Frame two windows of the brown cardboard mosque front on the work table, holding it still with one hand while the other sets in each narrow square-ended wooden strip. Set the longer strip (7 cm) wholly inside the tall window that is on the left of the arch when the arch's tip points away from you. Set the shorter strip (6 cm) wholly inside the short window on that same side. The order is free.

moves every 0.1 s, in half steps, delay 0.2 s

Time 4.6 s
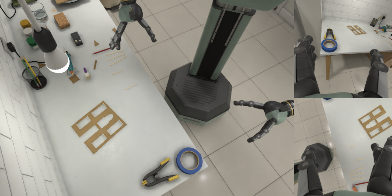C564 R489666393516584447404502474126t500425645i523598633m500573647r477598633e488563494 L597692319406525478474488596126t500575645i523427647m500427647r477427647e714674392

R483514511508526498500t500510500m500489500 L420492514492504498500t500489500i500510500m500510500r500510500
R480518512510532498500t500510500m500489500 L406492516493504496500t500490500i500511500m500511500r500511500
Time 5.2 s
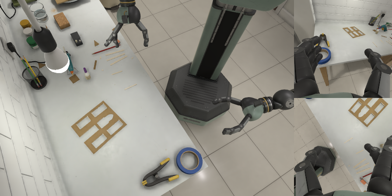C564 R483671396504588452400506502100t500439646i523598633m500556647r477598633e488563492 L572690322405526481479494598100t500561646i523443647m500443647r477443647e699680386

R477518513510534498500t500507500m500489496 L399492519490504497500t500493499i500511500m500511500r500511500e420502471
R479518514510534498500t500508500m500489491 L399490519490504497500t500492499i500512500m500512500r500512500
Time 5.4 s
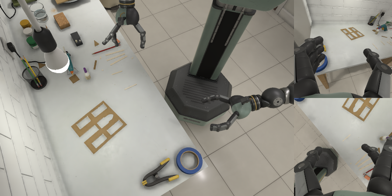C564 R481673397499590456401507516090t500442645i523598633m500550646r477598633e487563490 L561689324405527482481497598091t500558646i523450647m500450647r477450647e691681382

R480518512509536496500t500509500m500488487 L399490519493506496500t500491500i500512500m500512500r500512500
R480518512509536496500t500509498m500489488 L400490517493506496500t500490500i500512500m500512500r500512500
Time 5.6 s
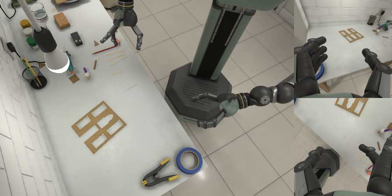C564 R477676399493592460405507532076t500446645i523598633m500541643r477598633e485563487 L546688327405527483483502599078t500553645i523458647m500458647r477458647e678682378

R478516511510534498500t500509495m500490492 L400490517492504498500t500490500i500512500m500512500r500512500
R479516514513534498500t500509492m500490496 L399490519492504498500t500490500i500512500m500512500r500512500
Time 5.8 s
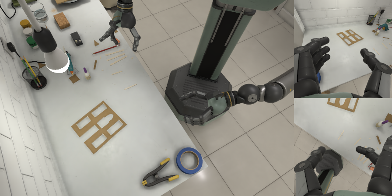C564 R474678400490593465411508545064t500451645i523598633m500533635r477598633e484564484 L535688328405529485486504599067t500549645i523464647m500464647r477464647e668681376

R479518514511534497500t500509489m500491498 L400490517493506496500t500490500i500512500m500512500r500512500e412474483
R477518513511534497500t500510487m500490499e488506462 L399488519493506496500t500490500i500511500m500511500r500511500e409466484
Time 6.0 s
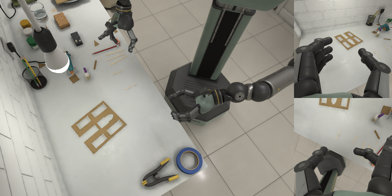C564 R472680401487595470418506556053t500457642i523598633m500528631r477598633e483564481 L523687330405529486488507599055t500543645i523471647m500471647r477471647e658680375

R477518513511536497500t500510491m500495500e488506458 L399490519491504495500t500489500i500506500m500506500r500506500e407464492
R478518511510536498500t500509494m500495500 L399490519492504498500t500488500i500504500m500504500r500504500e404460497
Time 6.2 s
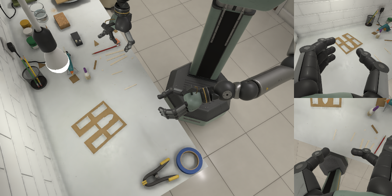C564 R470682402485596474423506564044t500462637i523598633m500524631r477598633e482564479 L515686331405530487490509599046t500540645i523476647m500476647r477476647e653678373

R480518512510534498500t500507498m500495500 L401490516492506498500t500487500e405448495
R480516512511534497500t500506500 L404490515493504496500t500487500e403440499
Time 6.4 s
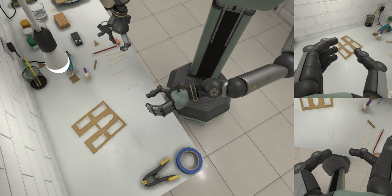C564 R467684403484597481433504574034t500468630i523598633m500520630r477598633e481565475 L503685334406531488492512599036t500534645i523480647m500480647r477480647e643674372

R480516512511532497500t500507501 L408488515493504496500t500494498i500504499m500504499r500504499
R481514510508528497500 L422490515492504498500t500498500i500501500m500501500r500501500
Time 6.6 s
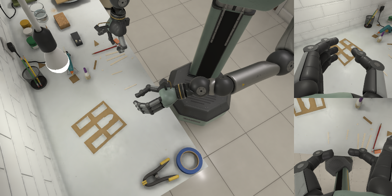C564 R464687405483598488446500584026t500473628i523598633m500517630r477598633e479567470 L489684336406531490494516599026t500525645i523481647m500481647r477481647e628666372

R486510509505522498500t500505500 L439492513494502499500t500498500
R494506508504514500500t500505499 L463494510496502498500t500497500i500499500m500499500r500499500e449454511
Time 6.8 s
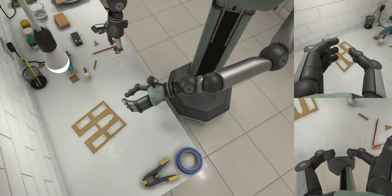C564 R461689406483598494456498590022t500476629i523598633m500515630r477598633e478568467 L480684337406532491497518598022t500522645i523483647m500483647r477483647e618659374

L486494504t500497500e476470503
Rt500505500 Le490486502
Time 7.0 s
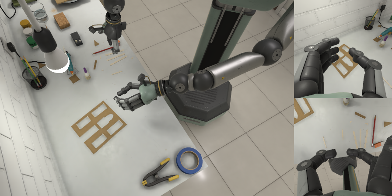C564 R460690407483598496461497592019t500478629i523598633m500515630r477598633e478569465 L474684338406533491498520598021t500522645i523483647m500483647r477483647e613655375

Rt500501499i500504496m500498499r500504496
Rt500504498i500502498m500492496r500502498
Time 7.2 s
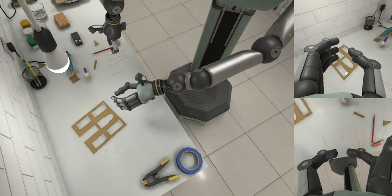C564 R460690407483598497461496592018t500480629i523598633m500515630r477598633e478569465 L474683338406533491498520598020t500520645i523483647m500483647r477483647e612654375

Rt500501500i500504496m500500501r500504496
Rt500502499i500504496m500498499r500504496 L503498504
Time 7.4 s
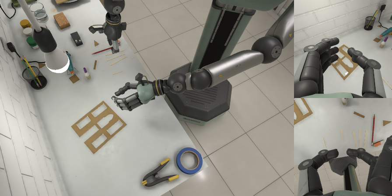C564 R460690407483598497461496592015t500481629i523598633m500515630r477598633e478569465 L474683338406533491498520598020t500520645i523482647m500482647r477482647e612654375

R503496504t500501501i500504497m500504502r500504497 L504496505
hold
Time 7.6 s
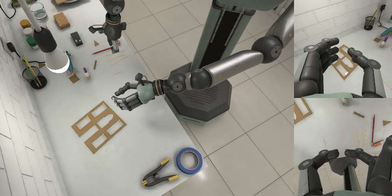C564 R460690407483598497461496592011t500483628i523597634m500512629r477597634e478569465 L474683338406533491498520598020t500520645i523482647m500482647r477482647e612654375

L505496503
Ri500504496r500504496
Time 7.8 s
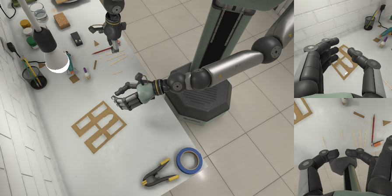C564 R460690407483598497461496592012t500483628i523598633m500513629r477598633e478569465 L474683338406533491498520598020t500520645i523482647m500482647r477482647e612654375

hold
Ri500504497r500504497
R502502501 L504502502
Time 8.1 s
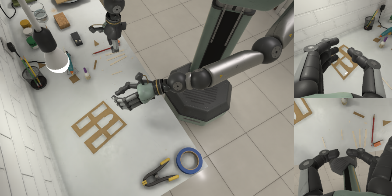C564 R460690407483598497461496592013t500483629i523600632m500515630r477600632e478568465 L474683338406533491498520598020t500520645i523482647m500482647r477482647e612654375

R504512502e497516496 L504510502e495510502
R504524502e499530497 L504522502e495524502
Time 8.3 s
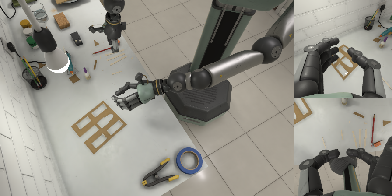C564 R460690407483598497461496592014t500483629i523601631m500515630r477601631e478569465 L474684338406533491498520598020t500520645i523482647m500482647r477482647e612654375

R502534501e498540499 L504534502e495534502
R502542501e497546496 L504542502e494536503
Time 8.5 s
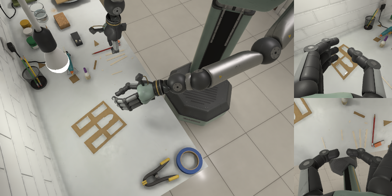C564 R460692407483598497461496592014t500483629i523603629m500515630r477603629e478570465 L474685338406533491498520598020t500520645i523482647m500482647r477482647e612655375

R504550502e494550494 L504550502e493540505
R504548502e496550495 L504548502e493540505
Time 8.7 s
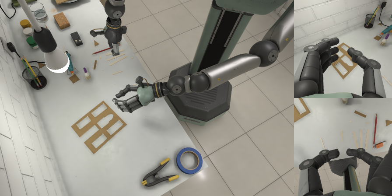C564 R460696407483598497461496592014t500483629i523603629m500515630r477603629e478574465 L474690338406533491498520598020t500520645i523482647m500482647r477482647e612659375

R502540501e499544497 L503538504e495538502
R502540501e499544497 L503540504e495538502
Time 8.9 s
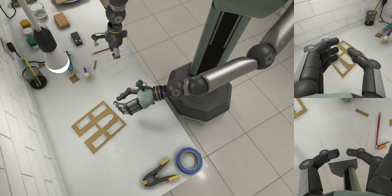C564 R460703407483598497461496592014t500483629i523603629m500515630r477603629e477579465 L474696338406533491498519598020t500520645i523482647m500482647r477482647e612664375

R502540501e499546497 L504540502e495538502
R502540501e499546497 L504540502e495538502
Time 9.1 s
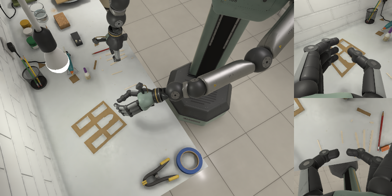C564 R460707407483598497461496592014t500483629i523603629m500515630r477603629e477584465 L474700339406533491498520598020t500520645i523482647m500482647r477482647e612669376

R502540501e499544497 L504538502e495538502
R504540502e499544497 L504540502e495538502
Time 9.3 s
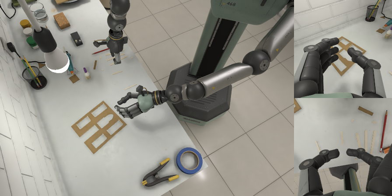C564 R460713407483598497461496592014t500483629i523603629m500515630r477603629e477591464 L474707338406533491498520598020t500520645i523482647m500482647r477482647e612676375

R503540504e498546499 L504542502e494538503
R501538503e498544499 L504538502e494538503
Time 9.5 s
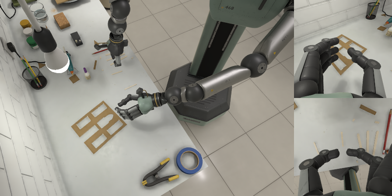C564 R460718407483598497461496592014t500483629i523603629m500515630r477603629e477596464 L474711338406533491498520598020t500520645i523482647m500482647r477482647e612681375

R502538501e497544496 L503538504e495536502
R502538501e499542497 L503536504e495536502
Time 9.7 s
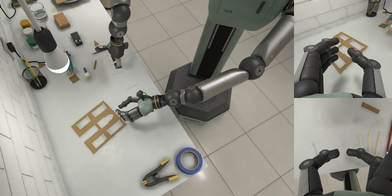C564 R460723407483598497461496592014t500483629i523603629m500515630r477603629e477601465 L474716338406533491498520598020t500520645i523482647m500482647r477482647e612686376

R502538501e499542497 L504536500e495536502
R502536501e499542497 L504536502e495536502
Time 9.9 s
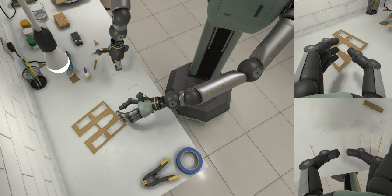C564 R460726407483598497461496592014t500483629i523603629m500515630r477603629e477603465 L474719339406533491498520598020t500520645i523482647m500482647r477482647e612688376

R504530502e501538498 L502532501e496534500
R504522502e504532502 L502522501e496530498
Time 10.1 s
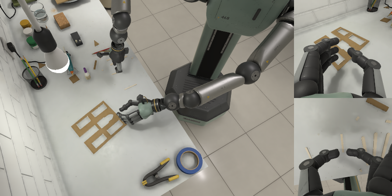C564 R460731407483598497461496592014t500483629i523603629m500515630r477603629e477609465 L474725338406533491498520598020t500520645i523482647m500482647r477482647e612694376

R502510501 L504508502
hold
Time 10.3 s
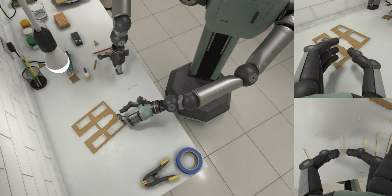C564 R460734407483598497461496592014t500483629i523603629m500515630r477603629e477611465 L474728338406533491498520598020t500520645i523482647m500482647r477482647e612697375

hold
hold
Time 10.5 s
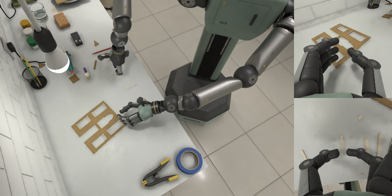C564 R460734407483598497461496592014t500483629i523603629m500515630r477603629e478613465 L474728338406533491498520598020t500520645i523482647m500482647r477482647e612699375

hold
R504502502 L504502502
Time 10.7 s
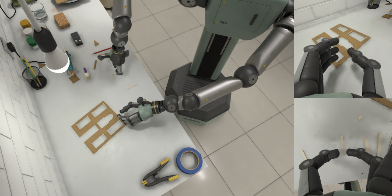C564 R460735407483598497461496592014t500483629i523603629m500515630r477603629e478613465 L474728338406533491498520598020t500520645i523482647m500482647r477482647e612699375

R503514504 L507520499
R503528504 L511536497500498500500
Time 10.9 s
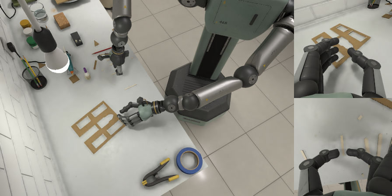C564 R460735407483598497461496592014t500483629i523603629m500515630r477603629e478613465 L474728338406533491498520598020t500520645i523482647m500482647r477482647e612699375

R501530503 L508538498
R501526503 L504528500
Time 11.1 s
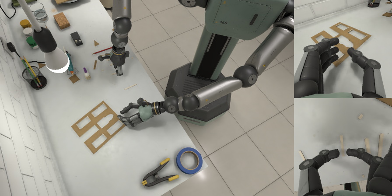C564 R460738407483598497461496592014t500483629i523603629m500515630r477603629e476615464 L475732338406533491497519598020t500520645i523482647m500482647r477482647e612700376

R501520503 L504514502
R502516501
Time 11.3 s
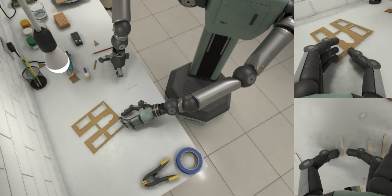C564 R460741407483598497461496592014t500483629i523603629m500515630r477603629e475617463 L475735338406532490497520598020t500520645i523482647m500482647r477482646e612701377

R500510500 L504512500501500498500
R502506501r500499501
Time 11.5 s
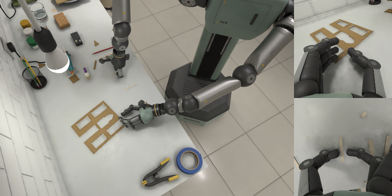C564 R460743407482598496461497592013t500484628i523603629m500515630r477603628e475619463 L475735338406532490497520598020t500520645i523482647m500482647r477481646e612701377

Rt500502502m500497501r500499501
Rt500503502m500496501
hold
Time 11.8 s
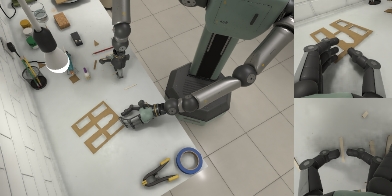C564 R460743407482598496461497592012t500485627i523603629m500515630r477604628e475619462 L475735338406531490497521598020t500520645i523482647m500482647r477481646e611701377

R500506504t500503501m500496500
Rt500503501m500496500
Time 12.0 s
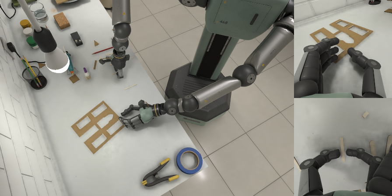C564 R460743407483598496461497592008t500486628i523603629m500512630r477603628e475619462 L475735338406531490497521598020t500520645i523482647m500482647r477481646e611701377

Rm500496501 Lr500502501
Rt500502502m500496501
